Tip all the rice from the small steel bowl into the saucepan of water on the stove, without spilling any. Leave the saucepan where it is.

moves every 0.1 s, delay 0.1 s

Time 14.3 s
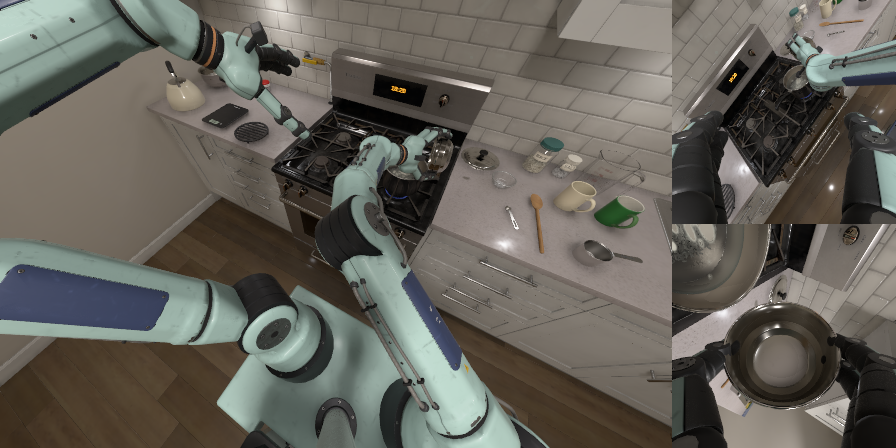C555 R587624410584535541515411543113t500430677i515567678m485563678e506574299 L476564385562564546522542412152t500592677i515409678m485409678e401537272

R519505483509503516500
R519506483509503516500
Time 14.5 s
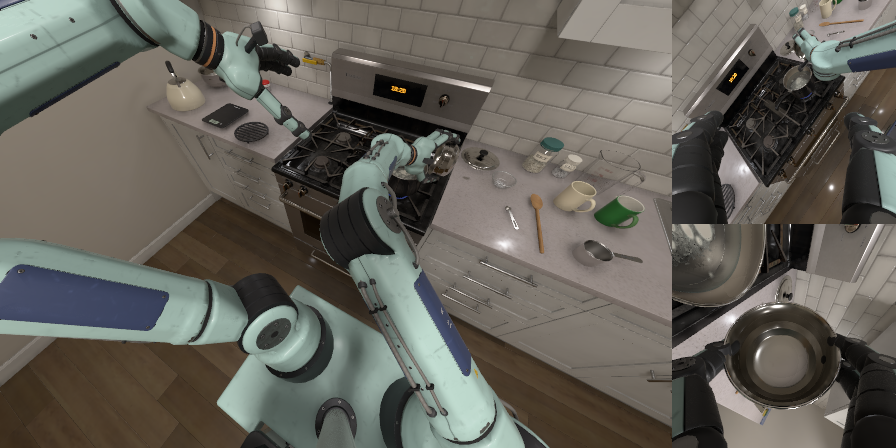C555 R591625406581541542527411537113t500430677i515567678m485563678e508568297 L476564385562564546522542412152t500592677i515409678m485409678e401537272

R519506483510504516500
R519507483510504516500
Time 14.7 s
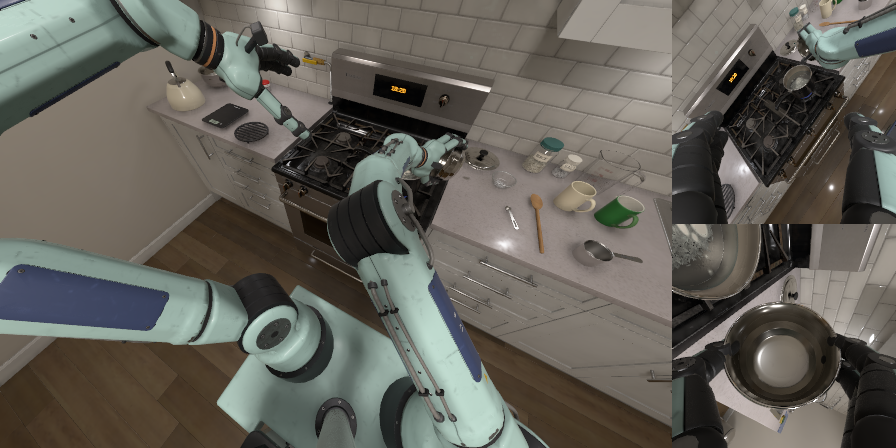C555 R595627403576548543538412530113t500430677i515567678m485563678e512563295 L476564385562564546522542412152t500592677i515409678m485409678e401537272

R518508484509503516500
R518509484509503516500
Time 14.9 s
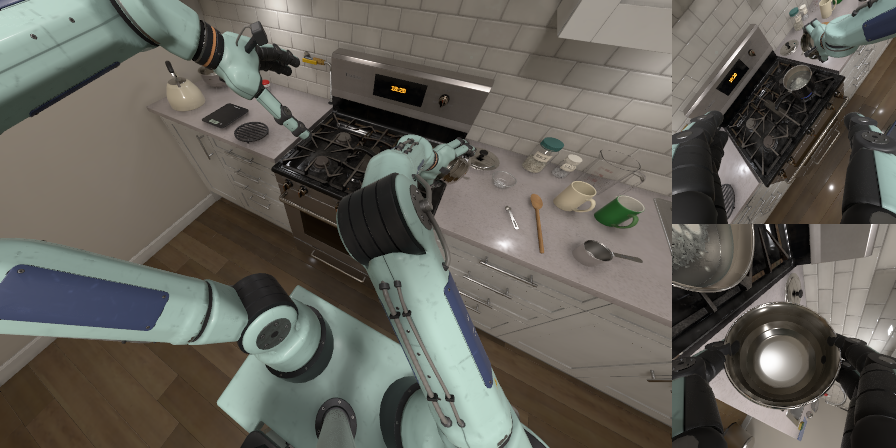C555 R599629399572553545549415521113t500430677i515567678m485563678e515558293 L476564385562564546522542412152t500592677i515409678m485409678e401537272

R518509484509503516500
R518510484509503516500
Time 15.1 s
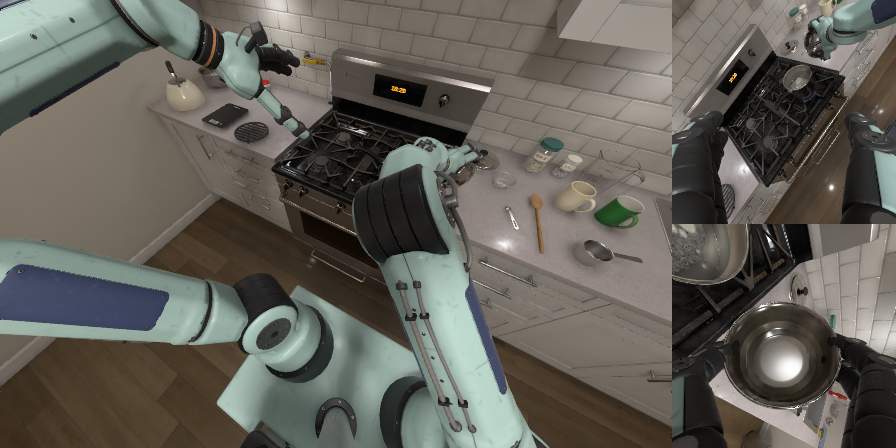C555 R602631396566558547559421514113t500430677i515567678m485563678e519553291 L476564385562564546522542412152t500592677i515409678m485409678e401537272

R517512485509503516500
R517513485509503516500
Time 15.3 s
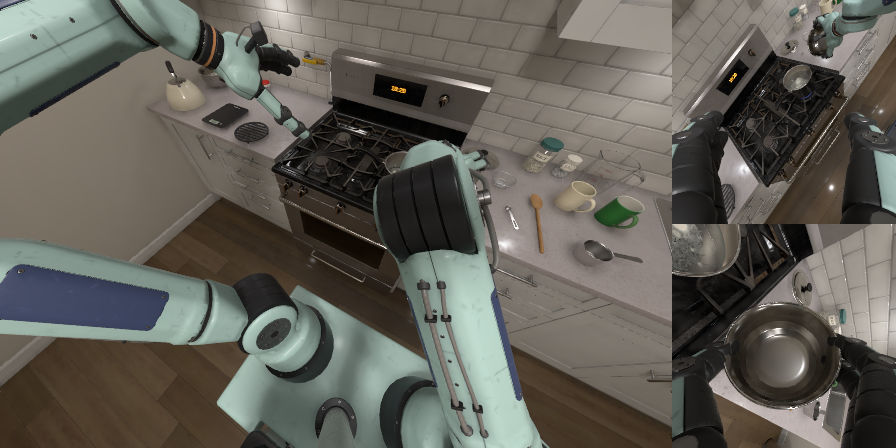C555 R606633393561562550568427507113t500430677i515567678m485563678e525548289 L476564385562564546522542412152t500592677i515409678m485409678e401537272

R517514485510503516500
R516515486510503516500
